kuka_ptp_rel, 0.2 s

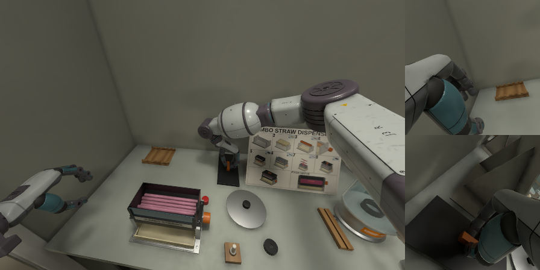R joints 127 35 -123 85 92 -101 157, 731 -318 34, -14 2 -99, -39 -92 3, 9, tips 21 43 152, 29 73 154, 5 73 154. L joints 30 24 17 143 40 -74 16, 598 274 208, 49 -30 -82, -86 1 -51, 46, tips 21 -24 153, 30 -91 155, 6 -91 154. Torso joints 415. Base. Camera 229 -24 588, 81 -23 -54, -27 -96 0

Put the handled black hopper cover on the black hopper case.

R: PTP_REL {A1 1.56, A2 0.89, A3 0.82, A4 1.74, A5 0.33, A6 -1.29, A7 -0.14}
R: GRIP(0.0)
L: PTP_REL {A1 -0.09, A2 0.00, A3 0.12, A4 0.13, A5 0.07, A6 0.00, A7 0.01}
L: GRIP(46.8)
